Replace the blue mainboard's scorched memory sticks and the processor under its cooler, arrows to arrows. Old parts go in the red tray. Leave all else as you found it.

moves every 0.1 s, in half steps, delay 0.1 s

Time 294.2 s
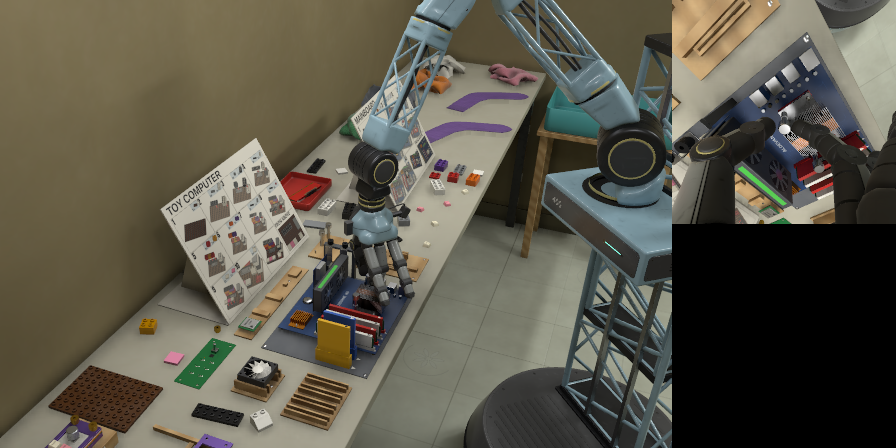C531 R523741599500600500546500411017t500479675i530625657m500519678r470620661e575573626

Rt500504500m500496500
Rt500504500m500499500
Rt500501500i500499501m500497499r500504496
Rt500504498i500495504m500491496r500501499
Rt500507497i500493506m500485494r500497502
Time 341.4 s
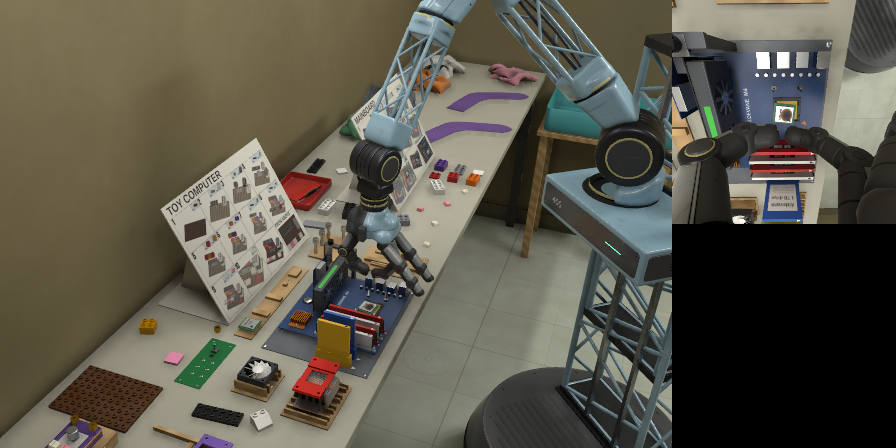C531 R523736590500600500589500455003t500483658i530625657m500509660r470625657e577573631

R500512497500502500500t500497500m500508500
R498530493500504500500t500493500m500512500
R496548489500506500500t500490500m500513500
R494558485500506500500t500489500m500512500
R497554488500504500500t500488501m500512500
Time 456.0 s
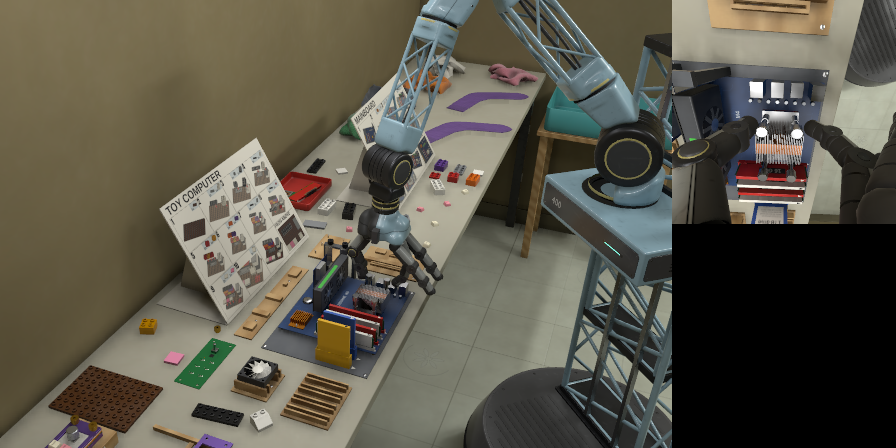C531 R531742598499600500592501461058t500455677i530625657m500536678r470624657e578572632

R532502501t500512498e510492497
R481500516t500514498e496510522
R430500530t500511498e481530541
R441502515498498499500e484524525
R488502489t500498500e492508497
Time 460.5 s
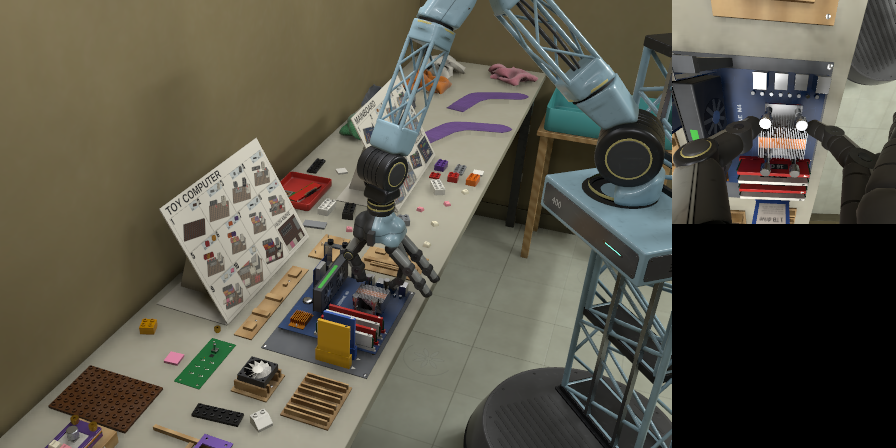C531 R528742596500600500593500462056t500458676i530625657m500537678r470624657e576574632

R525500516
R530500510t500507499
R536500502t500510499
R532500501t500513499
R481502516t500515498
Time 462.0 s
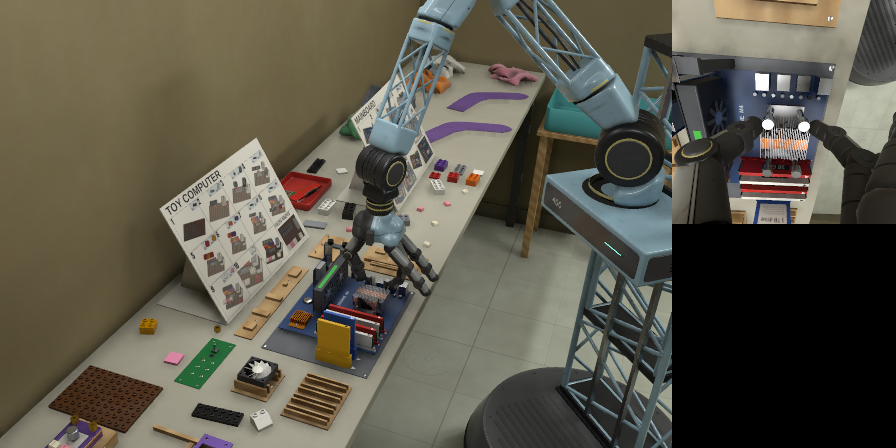C531 R527742595500600500593500462056t500460676i530625657m500539678r470624657e576574632

R521500516
R524502515t500505499
R530500507t500508499
R536500502t500510499
R540500500t500513498
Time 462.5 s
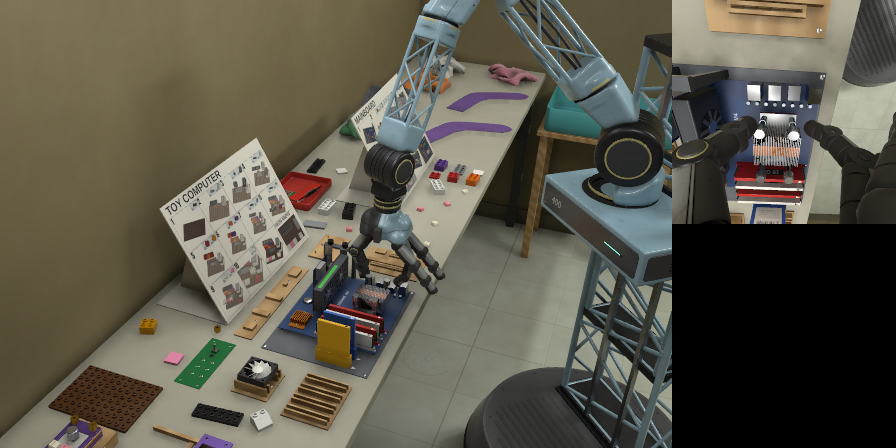C531 R533742599500600500592500461059t500454677i530625657m500536678r470624657e579571632

R531500496t500515498
Rt500512498
Rt500501500
Rt500496501
R492500504
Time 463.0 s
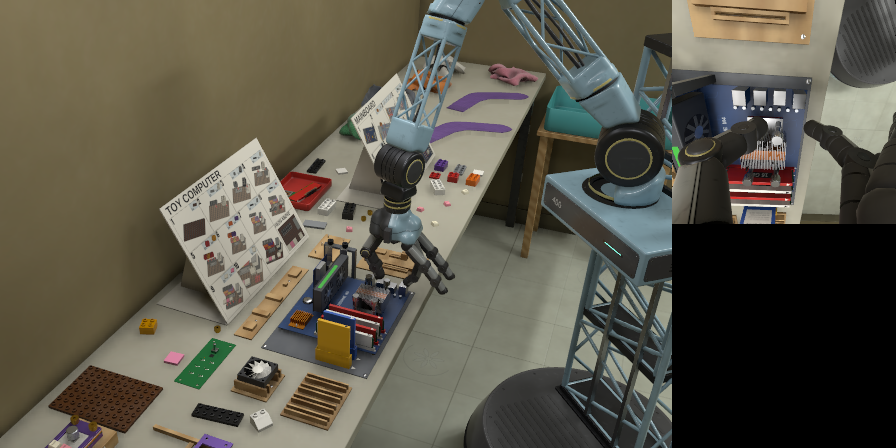C531 R536742598500600500592500462046t500467675i530625657m500536678r470624657e580570631

R453500519
R419502534t500498500
R441502515
R487500488
R511498476
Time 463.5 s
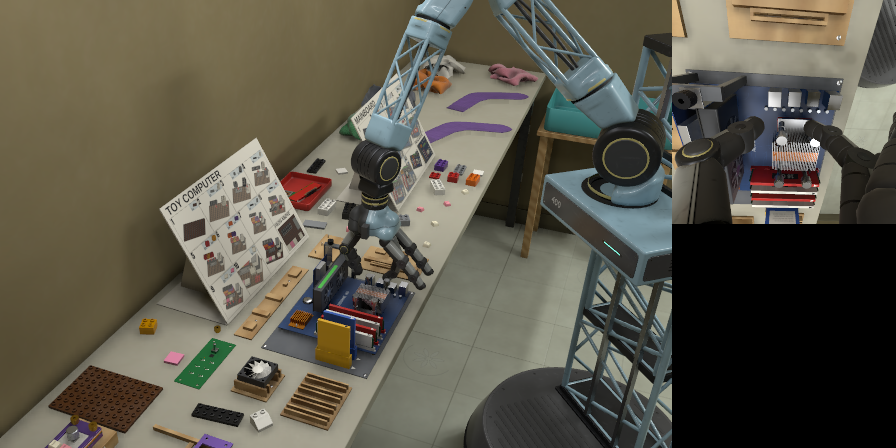C531 R525742602501600500592499462048t500463676i530625657m500534678r470624657e576575637

R509498474m500502500
R500498470m500504501
R495498466m500505501
R501498466
R512500481m500494499
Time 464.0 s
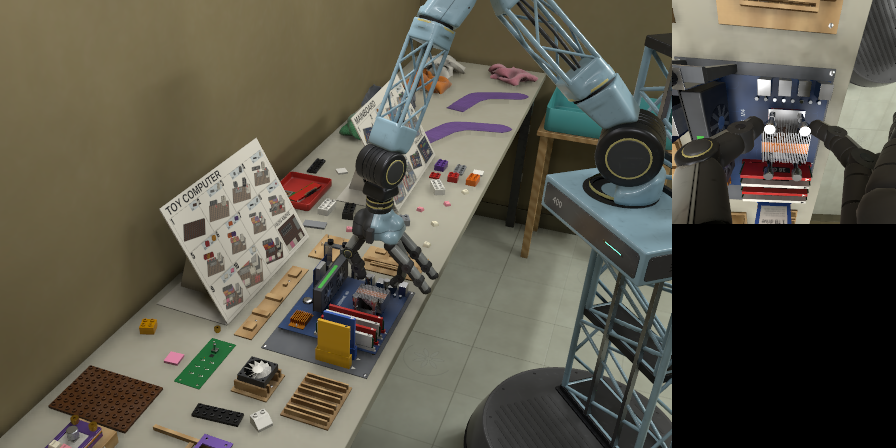C531 R527742597500600500593500463057t500462676i530625657m500542679r470624657e576574634

R519500504m500494499
R521500516
R524500515t500505500
R530500507t500508499m500499500
R536502502t500510499
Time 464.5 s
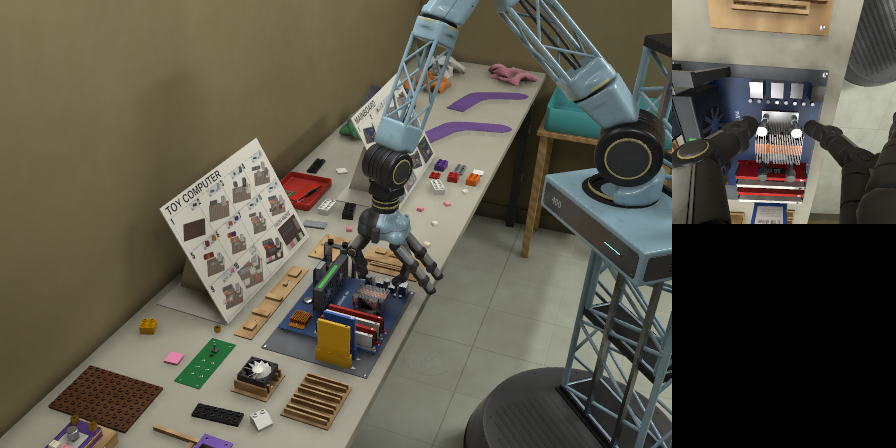C531 R531741598500600500592500461058t500454677i530625657m500535678r470624657e578572632

R533502503t500513498
R481500516t500514498
R430500530t500512498
R442502517
R488502489t500498500
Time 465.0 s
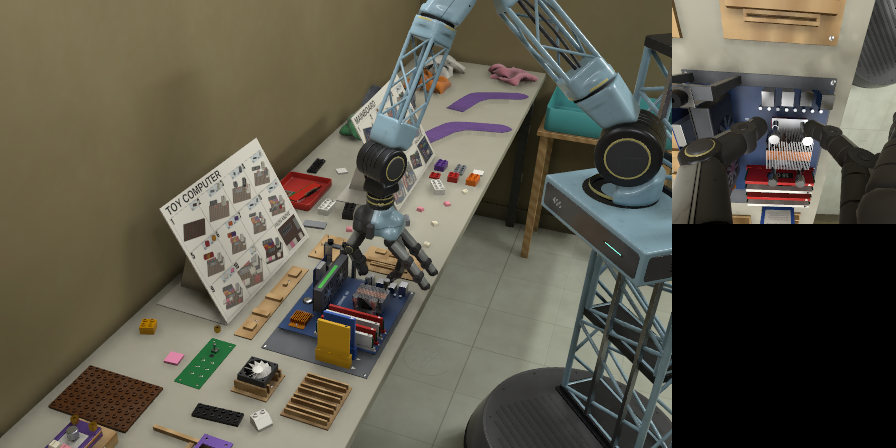C531 R525742603501600500592499461044t500468675i530625657m500535678r470624657e577575637

R512498474t500495501
R509498474t500494501
R500498470m500506501
R495498466m500507501
R502498464
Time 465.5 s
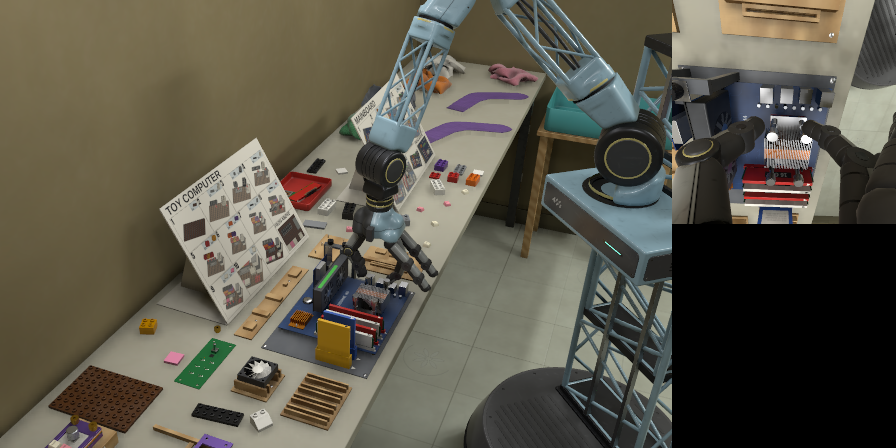C531 R527742599501600500593500463055t500463676i530625657m500541679r470624657e576574634

R511500476
R519500502m500495499
R521500516
R524500515t500505500m500498500
R530500510t500508499
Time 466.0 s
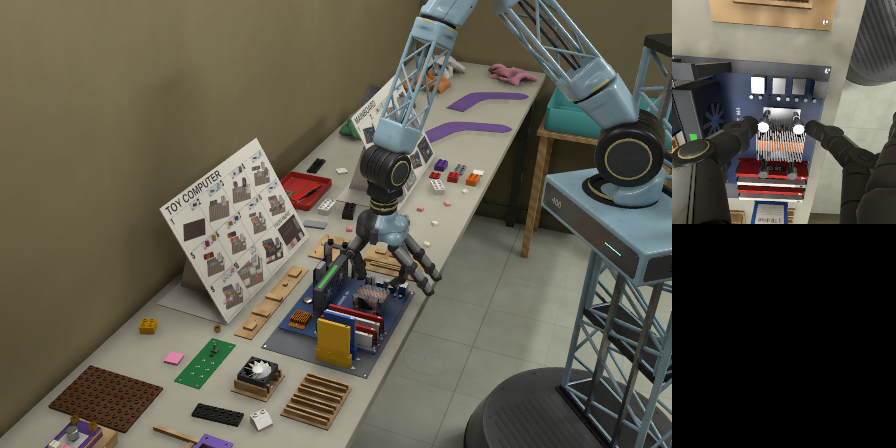C531 R530742597500600500593500462059t500455677i530625657m500537678r470624657e577573632

R538500506t500511499m500499500
R535502507t500514498
R486502519t500517498
R433500529t500515497
R444500515t500508498
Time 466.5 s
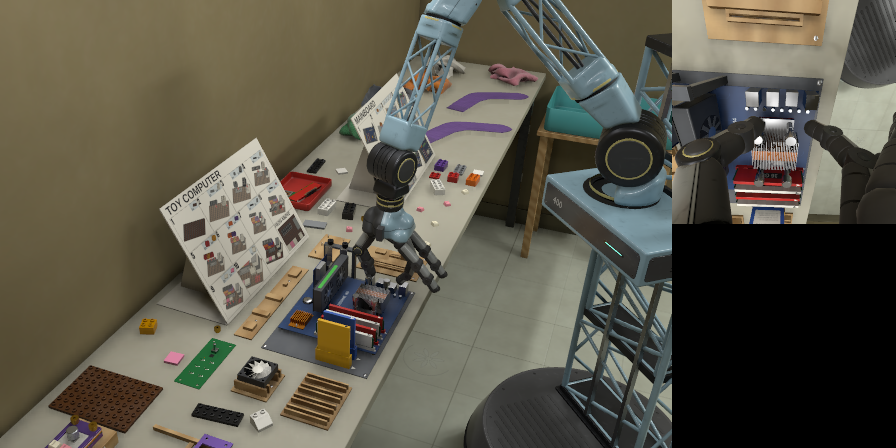C531 R527742602500600500592500461046t500467675i530625657m500536678r470624657e578574636

R488500489t500498500
R511498476t500494501
R509500474
R502500471t500496501m500506501
R498498466m500509502
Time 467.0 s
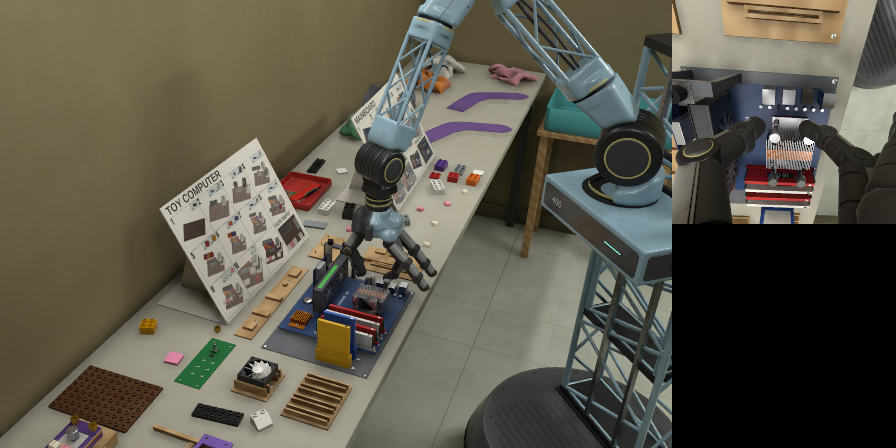C531 R527742601501600501593500463041t500464675i530625657m500528677r470624657e576574635

R505498461m500512502
R513498460m500514502
R514498468m500518502
R514496478m500523503
R519498482m500527504
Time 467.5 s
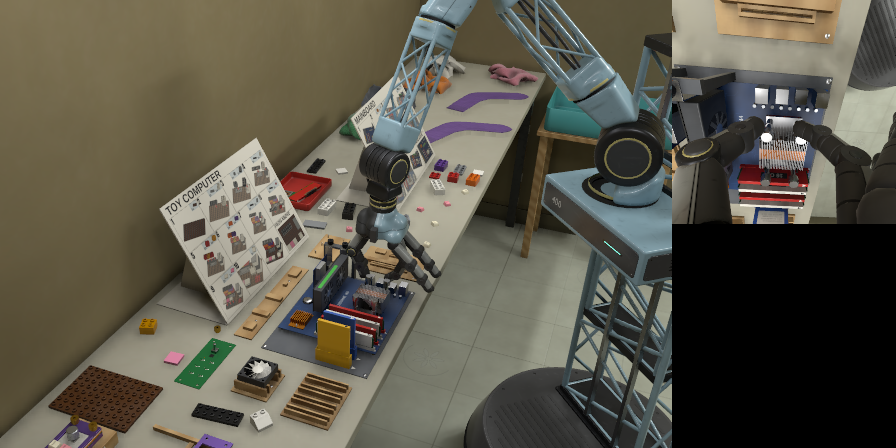C531 R530742600500600501593500463039t500462676i530625657m500525676r470624657e577573633

R525498484m500526503
R530500493m500501500
R528500499t500509499m500491499
R484500518t500514498m500489499
R434500531t500515498
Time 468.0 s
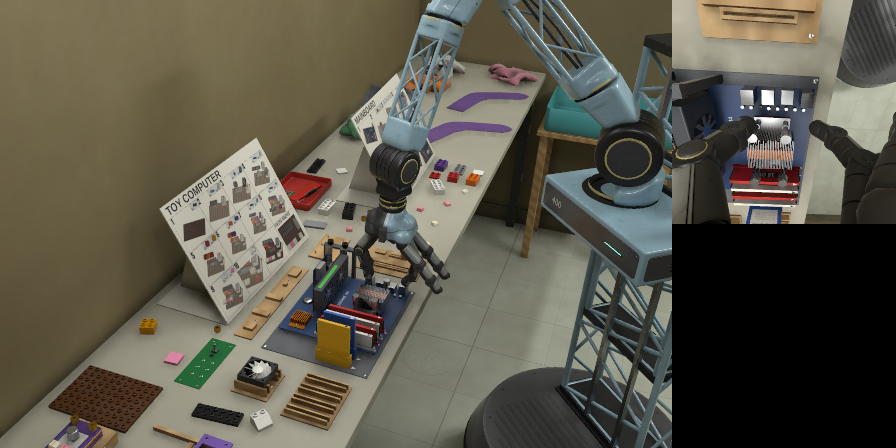C531 R532741600500600500592500461057t500459676i530625657m500539678r470624657e579572633

R445502516
R488502489t500501500
R512498474t500497501m500499500
R509498474
R503498470m500506501
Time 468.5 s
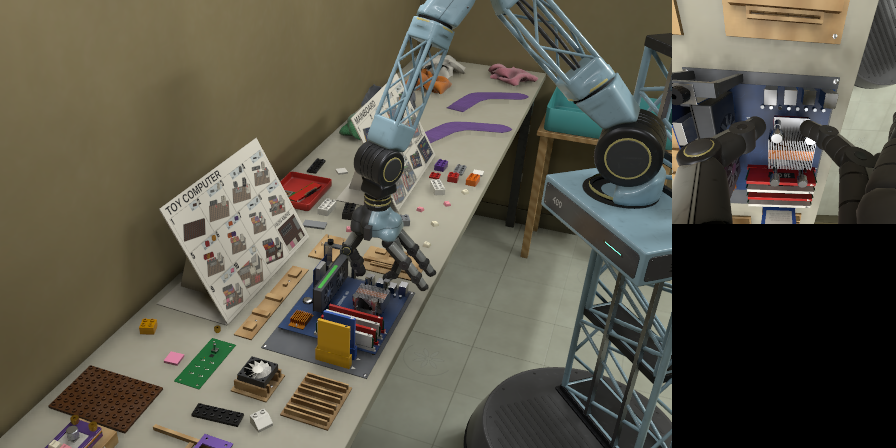C531 R526742601500600500593500462042t500464676i530625657m500529677r470624657e577575635

R499498464m500509501
R505498461t500499500m500511502
R513498460m500514502
R517496468m500518503
R515496476m500523503
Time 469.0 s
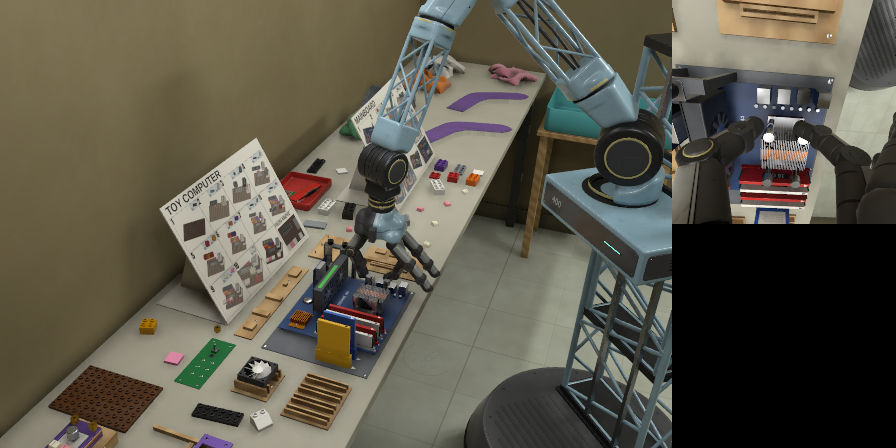C531 R529742600500600501593500463036t500463676i530625657m500522676r470624657e577573633

R516498482m500526503
R522498487m500521502
R532500494t500506499m500499500
R534500498t500510498m500491499
R507500518t500515498m500489499
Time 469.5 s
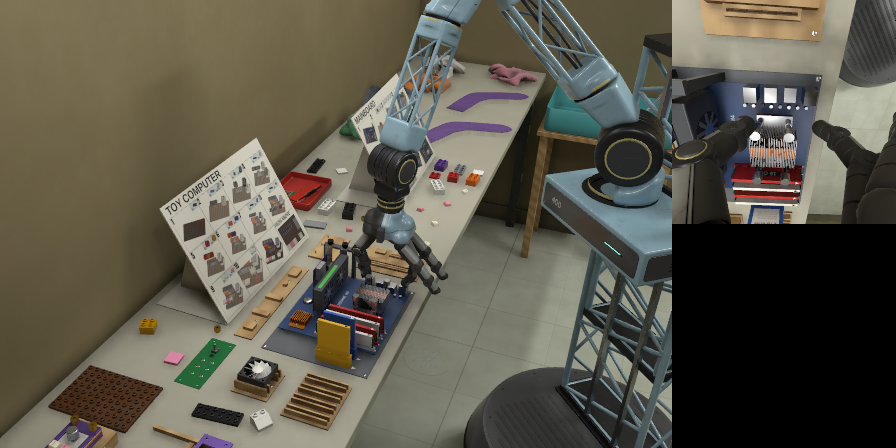C531 R534742599500600500592500461066t500453677i530625657m500542679r470624657e579571631

R473500532t500515498
R471502528
Rt500500501
Rt500497501
Rt500496501
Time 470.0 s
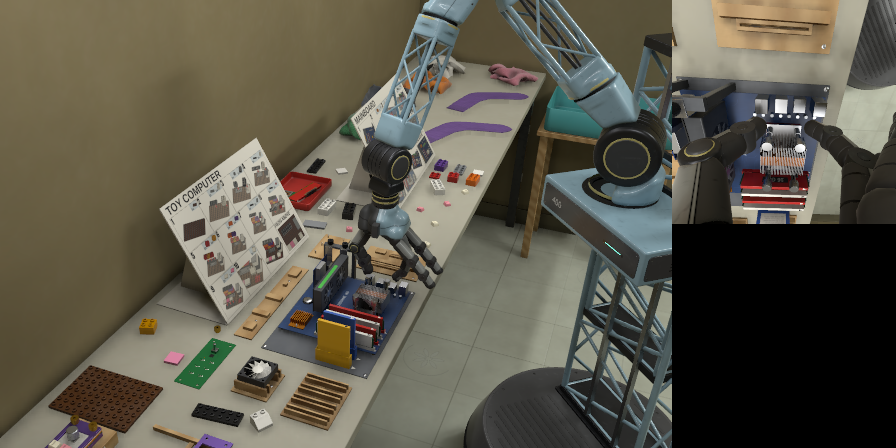C531 R531742603500600500592500462048t500465676i530625657m500536678r470624657e579573636

Rt500502500m500498500
R501494498t500506500m500494500
R501486498t500510500m500491500
R500478500t500511500m500490500
R501472498500498500500t500505500m500495500
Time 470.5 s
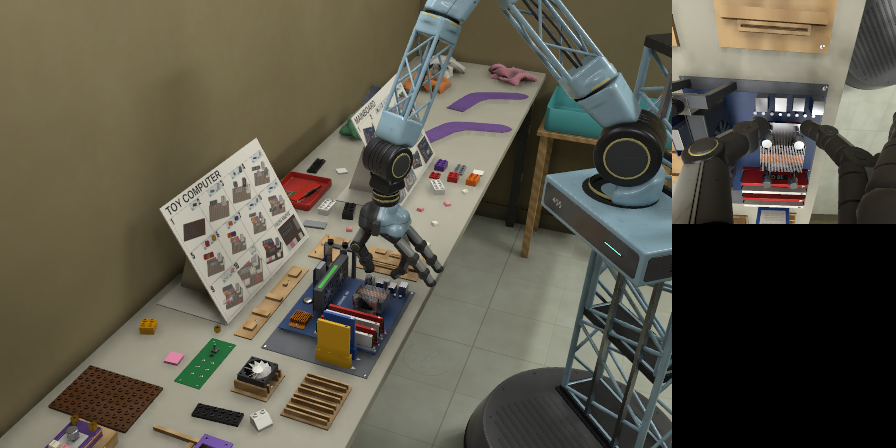C531 R530739604500600500592500462032t500472676i530625657m500528678r470624657e581571637

R503476490500482500500t500505500m500495500
R505482484500466500500t500502499m500497499
R504488481500458500500t500505499i500496503m500493498r500497503
R507490480500456500500t500501500i500499500m500497500r500501500
R507498480500456500500t500502500i500500501m500498500r500499500
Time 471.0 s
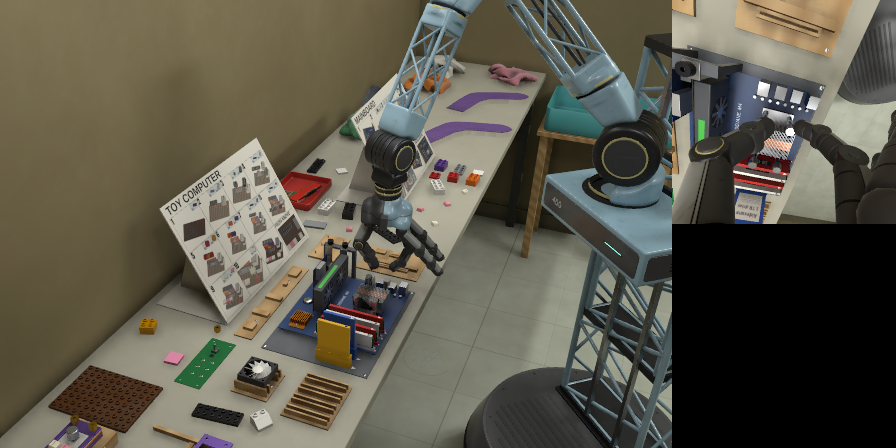C531 R531735600500600500599500486021t500477675i530623659m500521677r470623658e584569638

R506508479500456500500t500499501i500503498m500501501r500501499
R506514479498458499500r500503498
R504514481498460499500t500499500
R503510490500476500500r500502498
R501508496
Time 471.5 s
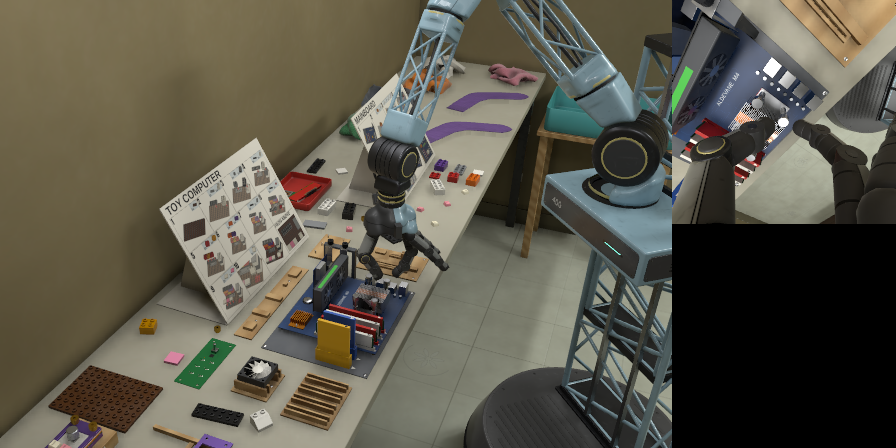C531 R533737595500600500597500525021t500477676i530625656m500521678r470624657e581573641

hold
hold
hold
R500508500e494508508
R499516502e488512506
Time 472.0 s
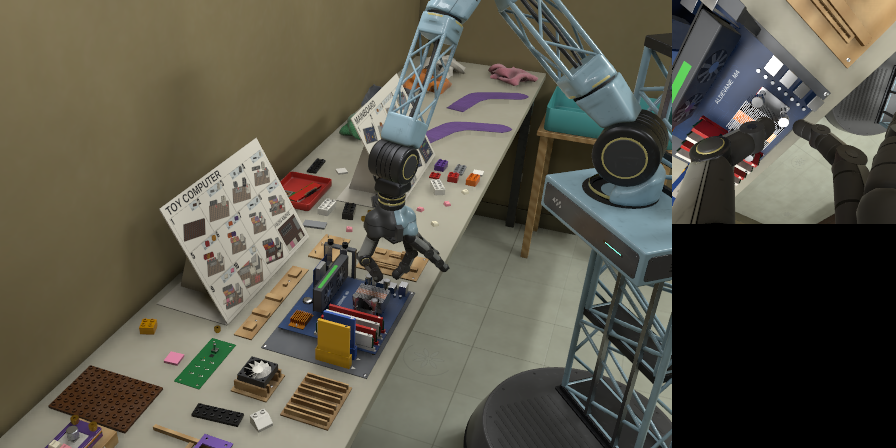C531 R533738595500600500597500526021t500477676i530625657m500521678r470625657e580573641

R499518502
R498514499
R500508500
hold
hold
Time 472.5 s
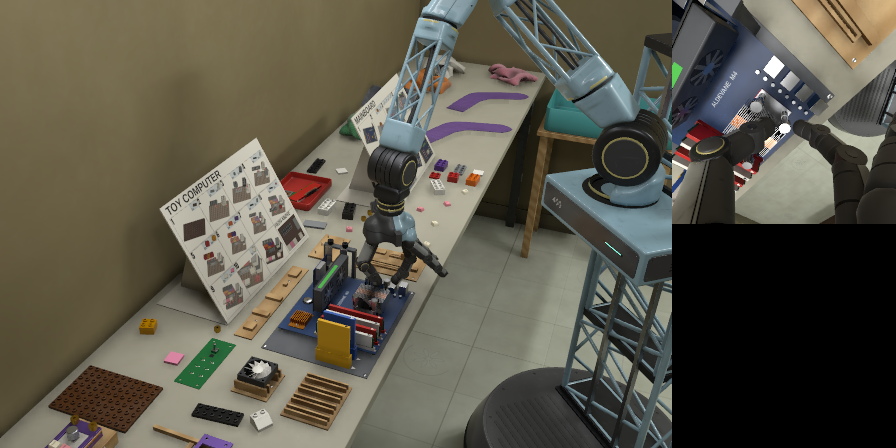C531 R533741595500600500597500525021t500477676i530625657m500521678r470625657e577576641

hold
Rt500501500m500498500
Rt500504500m500495500
hold
Rt500504500m500495500
Rt500504500m500499500
Rt500504501
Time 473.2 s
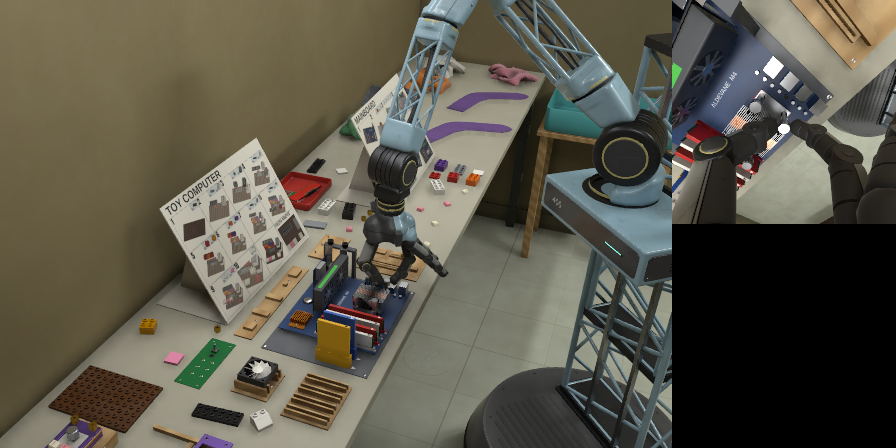C531 R533741595500600500597500525013t500481676i530625657m500518679r470625657e578576641

Rt500505498i500499501m500490496r500499501
Rt500516492i500496503m500471486r500494505
R501502498500510500500t500527485i500492506m500456473r500493506
R500500500500522500500t500530483i500493506m500453469r500492506
R500500500500528500500i500492506m500454470r500492506
R501500498500526500500i500492506r500492506
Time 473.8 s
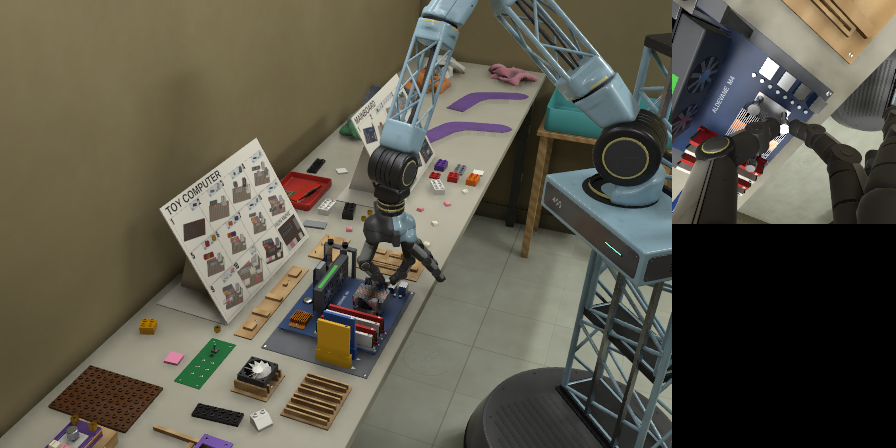C531 R533741595500600500599500515008t500484675i530618663m500515677r470616664e577575640

R501500498500516500500i500492506r500492505
Ri500492505r500492505
Ri500492505r500492505
Ri500494504r500492505
Rt500522489i500496502m500463480r500495503
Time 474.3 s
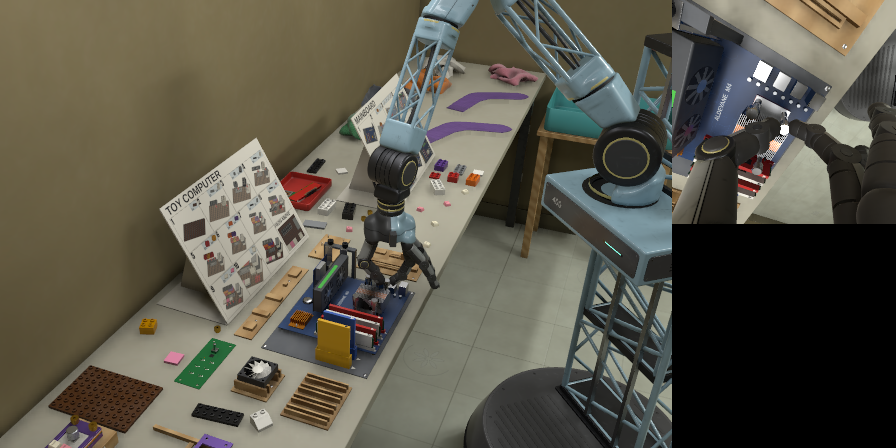C531 R533741595500600500600500506008t500484674i530605672m500515677r470603673e577575638

R501498498t500508497i500501499m500486495r500501499
Rt500499500i500503498m500499500r500505497
Ri500504498m500501500
Rt500500499
Rt500500499m500500499
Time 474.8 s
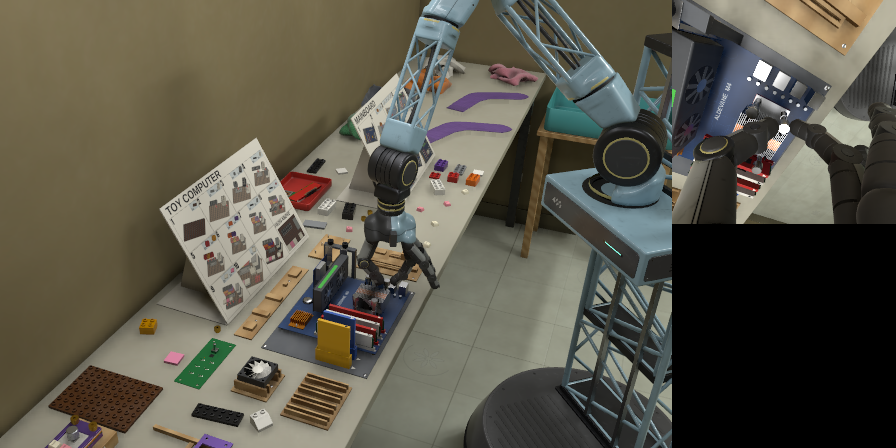C531 R533741595500600500600500505013t500481675i530607671m500517678r470605671e578574638

Rt500498499m500502499
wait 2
R500496500t500499500i500502498r500503498
R500488500t500499501i500510493m500501501r500511493
R500478500i500513491m500502501r500514490
R495472496t500498502i500513490r500512491
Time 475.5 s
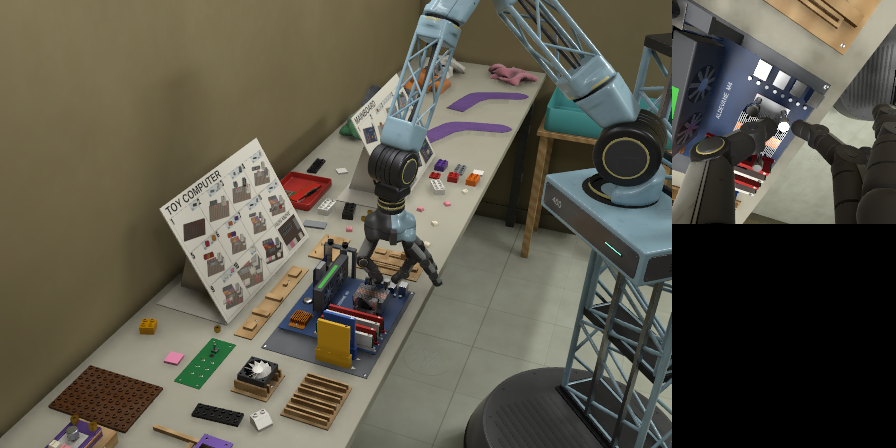C531 R533739595500600500600500505019t500478675i530615665m500520678r470615665e579573638

R479466482500496497500t500499501i500508493r500508493
R457462465500492493500i500505495r500505496
R439476451502490491500r500503497
R432498444502490491500
R439522449502490491500t500499500i500501499
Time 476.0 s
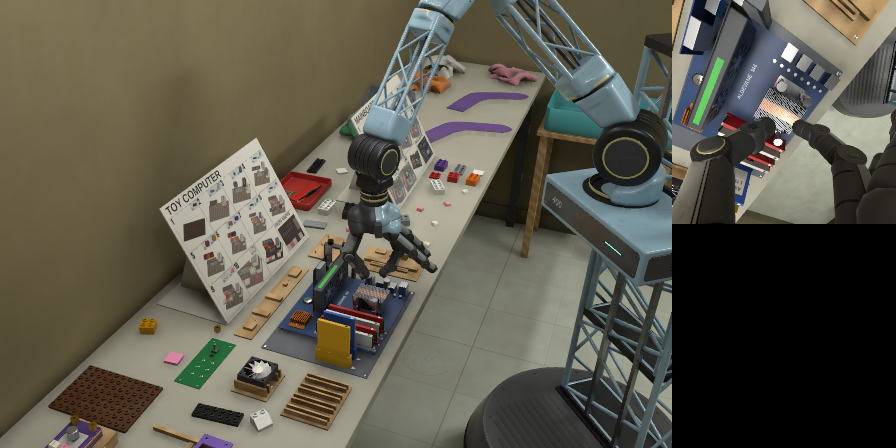C531 R521732585506600501599494512020t500477676i530624657m500521678r470622660e574578638

R453534459500492493500r500505496
R474528478500496497500r500505496
R490514493
R500504500r500502498
hold
